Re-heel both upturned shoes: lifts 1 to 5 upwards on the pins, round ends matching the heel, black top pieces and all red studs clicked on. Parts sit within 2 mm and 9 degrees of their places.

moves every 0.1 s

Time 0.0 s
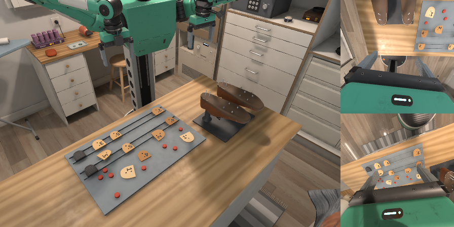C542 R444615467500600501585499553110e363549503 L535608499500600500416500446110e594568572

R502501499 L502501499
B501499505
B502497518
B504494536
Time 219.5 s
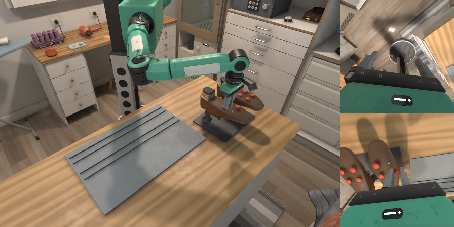C542 R563653436499600500427499432019e472614442 L559609638500600500488500401110e547571724

R524503508e517502503
R512505502e505500501
R504507499e497497499
Re494499499
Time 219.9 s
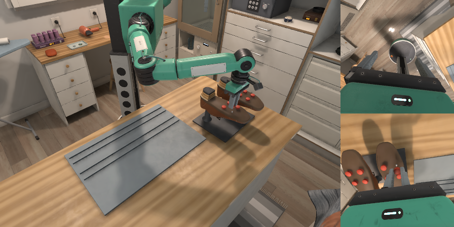C542 R567654438499600500427499432019e478614443 L559609638500600500488500401110e547571724

hold
hold
hold
R504508498
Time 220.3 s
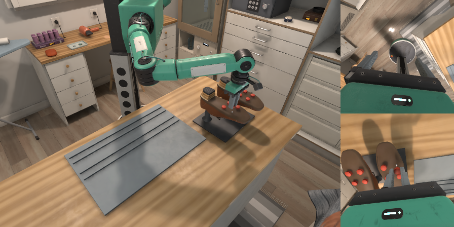C542 R567654438499600500427500432019e478615443 L559609638500600500488500401110e547571724

R506513497
R505515497
R503514497
R501511498
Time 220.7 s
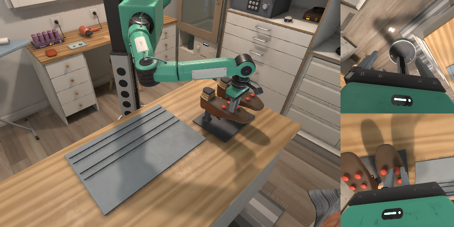C542 R568659437499600500427499432019e479616444 L559609638500600500488500401110e547571724

R501509498
R502511499
R502514499
R502516499
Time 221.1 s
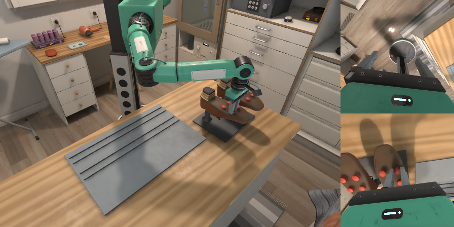C542 R568661437500600500427500432019e478617444 L559608639500600499488499401110e547571724

R502519499
R502520499
hold
hold
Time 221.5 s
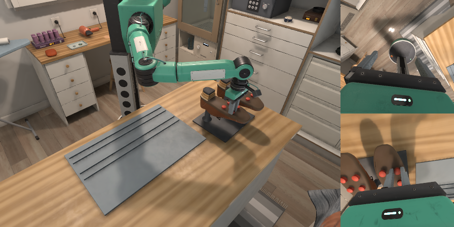C542 R568662437500600500427500432019e478617444 L559609639500600499488499401110e547571724

hold
R502511498
R502505498
R502502499
R502500499
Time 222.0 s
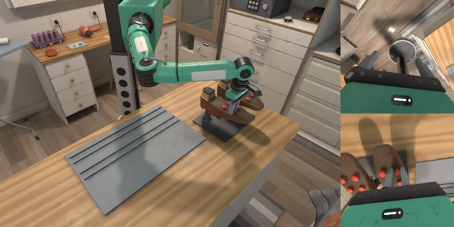C542 R568662437499600500427499432019e479617444 L559609638500600500488500401110e547572724

hold
hold
R502499499500500500510
hold
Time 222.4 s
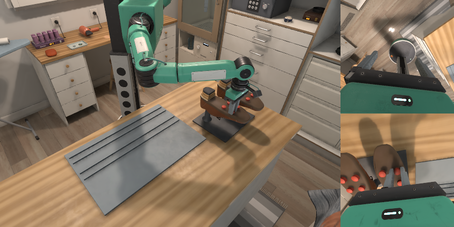C542 R568662437499600500427499432020e478617444 L559609638500600500488500401110e547571724

hold
hold
R501501498
R501494498
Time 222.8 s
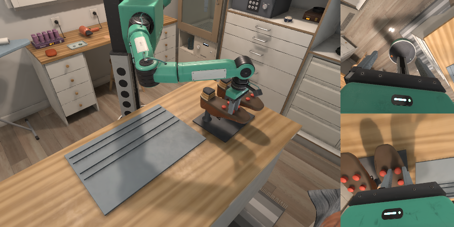C542 R568661437499600500427499432029e479617444 L559609638500600500488500401110e547571724

R501483498501500500540
R499469499501500500540
R494458500500500500540
R484454502500500500528
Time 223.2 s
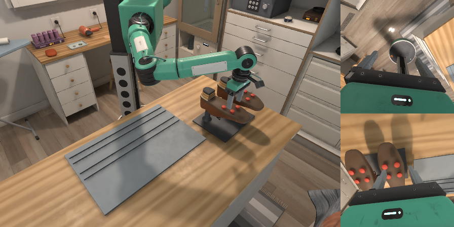C542 R567648437499600501427500432070e479614444 L559609638500600500488500401110e547571724

R474457504
R464463506500500501500
R457469507
R456476508
